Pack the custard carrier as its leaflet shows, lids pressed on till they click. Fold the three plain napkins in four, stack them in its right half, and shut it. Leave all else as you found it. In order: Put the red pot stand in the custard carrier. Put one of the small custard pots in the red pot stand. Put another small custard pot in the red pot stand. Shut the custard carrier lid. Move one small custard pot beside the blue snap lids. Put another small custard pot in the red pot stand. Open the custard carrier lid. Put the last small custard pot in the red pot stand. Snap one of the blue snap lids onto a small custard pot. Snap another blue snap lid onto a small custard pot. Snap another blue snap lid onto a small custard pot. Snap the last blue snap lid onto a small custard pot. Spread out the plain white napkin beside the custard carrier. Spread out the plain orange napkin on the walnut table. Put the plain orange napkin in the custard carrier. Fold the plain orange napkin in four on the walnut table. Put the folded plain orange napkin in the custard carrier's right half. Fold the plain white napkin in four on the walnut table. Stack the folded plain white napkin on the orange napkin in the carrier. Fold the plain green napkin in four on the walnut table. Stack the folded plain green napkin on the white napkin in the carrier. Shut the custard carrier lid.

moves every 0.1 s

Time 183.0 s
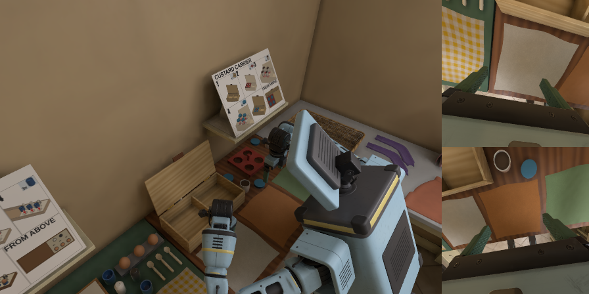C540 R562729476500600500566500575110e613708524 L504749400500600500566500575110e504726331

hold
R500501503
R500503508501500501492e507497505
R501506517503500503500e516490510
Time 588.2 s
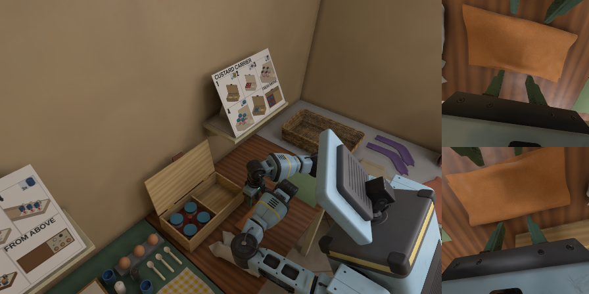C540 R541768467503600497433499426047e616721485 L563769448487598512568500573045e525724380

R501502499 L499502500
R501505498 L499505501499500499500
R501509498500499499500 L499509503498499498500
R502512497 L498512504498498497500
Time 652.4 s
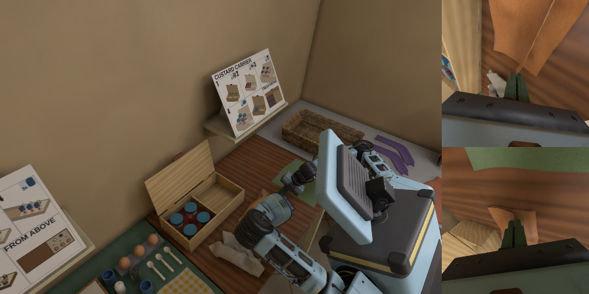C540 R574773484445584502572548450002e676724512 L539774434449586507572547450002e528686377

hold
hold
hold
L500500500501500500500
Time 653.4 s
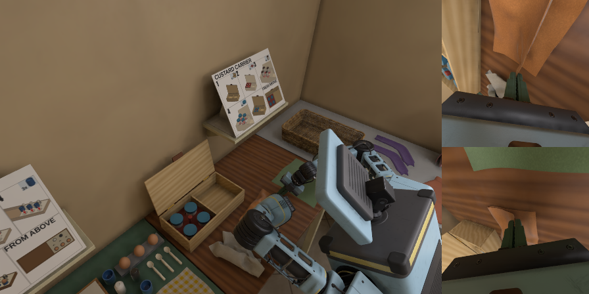C540 R574774483445584502572548450002e676724512 L539774433449586508572548450002e528686376

R503507497 L504507497
R504508497 L505508496501501499500
R504508497500501500500 L505509496502501499500
R503507497 L504508497
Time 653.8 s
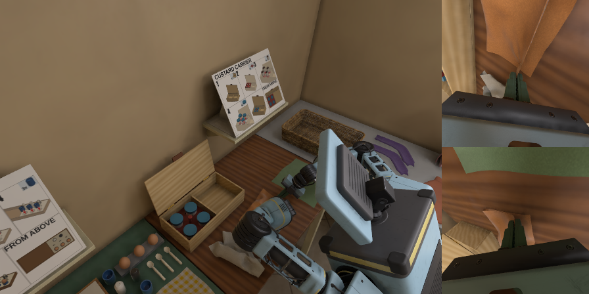C540 R575777482445584502572548450002e677726511 L541778432451586510573547450002e527688376

R502505498500500500514 L502505498501501500515
R502503499500500500505 L502503499500501500505
R501501500500500500503 L501501499500500500505
R501499500 L501499500
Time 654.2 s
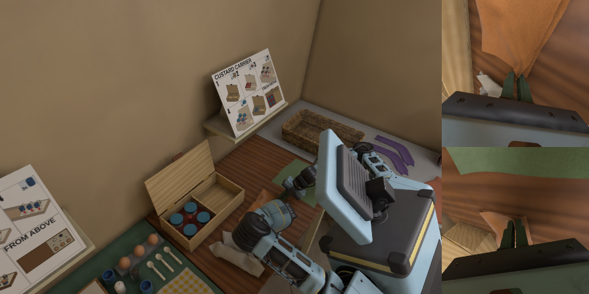C540 R576779482445584502572548450005e677726511 L542779431451586511572548450009e527689376

R501497500500500500509 L501497500500500500506
R502495500 L502495500
R503494500500500500504 L502494499500500500504
R504492500 L503492499
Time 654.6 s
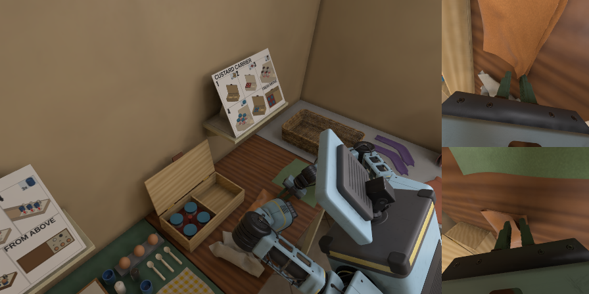C540 R577777482445584502572548450019e678726511 L543778431451586511572548450019e527688376

R505490499500500500504 L505490499500500500504
R505489500500501500500 L505489499501499499500
R505490501499502499503 L505489498501498499503e502492497
R502492502498505498500 L505491499501496498500e502492498
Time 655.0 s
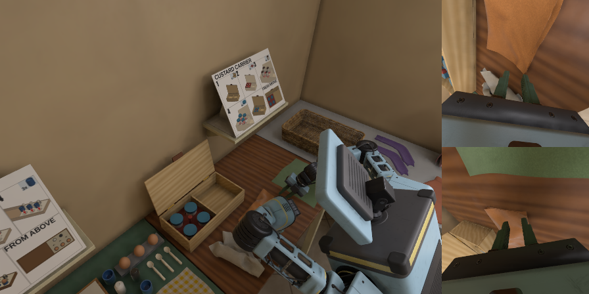C540 R579772482446584503571548448026e680724512 L545773430451587511573548452026e528685375

R499493503497508497503 L505493500502494496500
R496494504495511496500 L503495501503492495500
R494496505494514494500 L502497501504490494505
R493497506494515494500e481493500 L503497501505489494500
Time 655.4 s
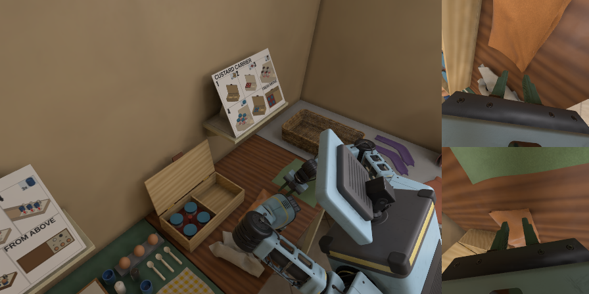C540 R578770483452588505564539434029e675722512 L546770431456589510582544463031e527685373

R493497506493515494505 L503497501505488494500
R494496506493515494500 L503497502505488494500
R494496505494515494503 L502497502504489494505
R494497505494515494500 L502497501504489494500
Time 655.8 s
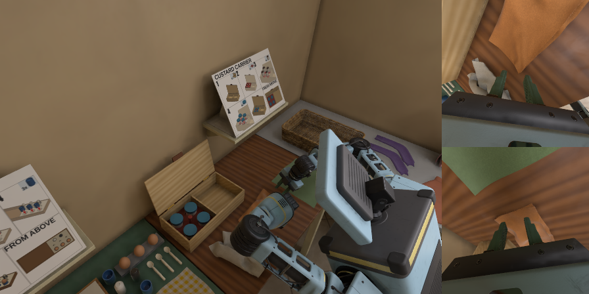C540 R575768486462592506550526417037e668720512 L548769431463592509591538482036e525686371

R493496506493515494500 L503497501505489493503e497500494
R493496506493514494500 L503497502505489493500
R494496505494514494505 L503496502505489494500
R493497504494515494500 L503497502504488494500
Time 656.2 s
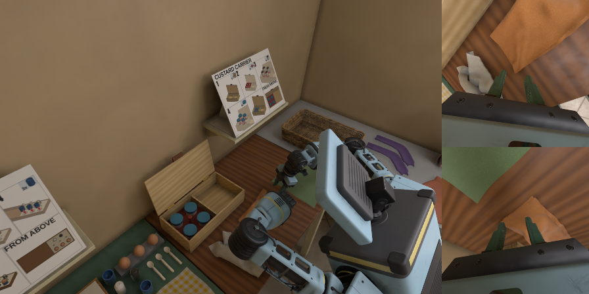C540 R572766488472596504532513406042e661719511 L549768432471595510596530500039e523686368

R492497504495515495500 L503497502504488494505
R492498503496515495500 L503498503503488495500
R492498502496516495505 L504499504503488495500
R491499501497516495500 L504500505503487495500
